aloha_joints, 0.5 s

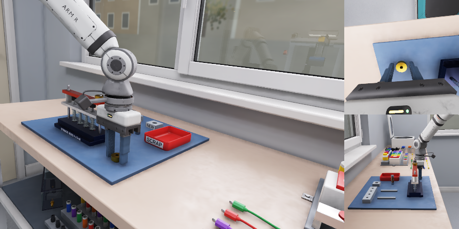R joints 51 37 97 0 46 -50, 412 -441 26, 0 0 -100, 2 100 0, 42. Torso joints 429. Base. Camera 68 -847 284, 78 57 -26, 61 -79 10
[0.898, 0.638, 1.696, 0.002, 0.802, -0.877, 0.38, 0.429, 0.000, 0.000, 0.000]

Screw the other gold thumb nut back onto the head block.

[0.898, 0.639, 1.695, 0.002, 0.802, -0.877, 0.00, 0.429, 0.000, 0.000, 0.000]
